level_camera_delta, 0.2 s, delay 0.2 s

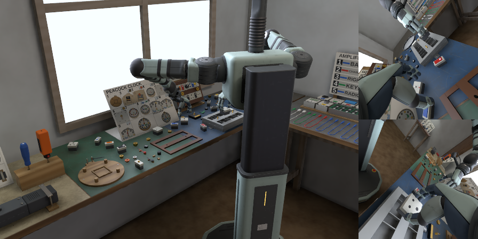R 252 683 1719, -1 100 0, -81 -1 -58, 40, tips 13 12 105, 20 64 105, 5 65 105, -9 36 47. L 15 685 1660, 1 100 0, -68 1 -73, 58, tips 13 -4 104, 20 -75 105, 6 -74 105, -8 -34 55. Base. Camera 800, -1 40 92, 100 2 0

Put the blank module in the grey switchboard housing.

R494514492500490500485t502523495i499488498m499490497r500499500 L382516481500496501499t500500500i500500500m500500499r500500500 B500500500
